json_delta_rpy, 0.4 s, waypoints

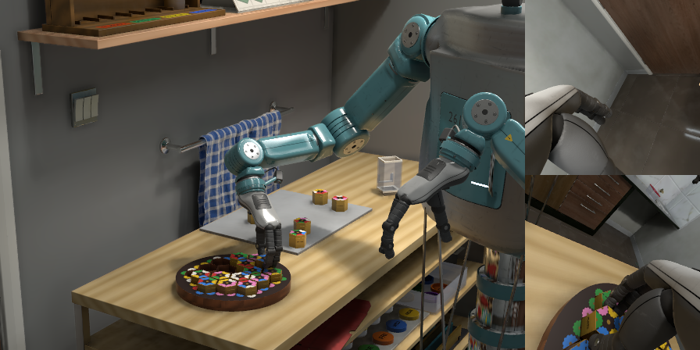R 427 -269 56, 4 2 -100, 9 100 2, 35, tips 16 23 124, 21 73 126, 4 73 126. L 412 216 258, 0 0 -100, -100 0 0, 96, tips 15 12 123, 21 -106 124, 4 -106 125. Base. Camera 1230 1255 767, -44 -85 -29, -89 46 0

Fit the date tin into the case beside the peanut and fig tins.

{"right": {"position": {"x": -9.1, "y": -9.3, "z": 19.8}, "rotation": {"roll": 0.1, "pitch": 0.0, "yaw": 0.0}, "grip": 0.47, "thumb": {"thumb_x": -1.0, "thumb_y": -6.1, "thumb_z": 0.0}, "index": {"index_x": 0.0, "index_y": 4.3, "index_z": 0.0}, "middle": {"middle_x": 0.0, "middle_y": 4.3, "middle_z": 0.0}}, "left": {"position": {"x": 0.3, "y": -0.3, "z": -0.2}}, "base": {"forward": 0.1, "left": -0.1, "turn_left": 0.0}}
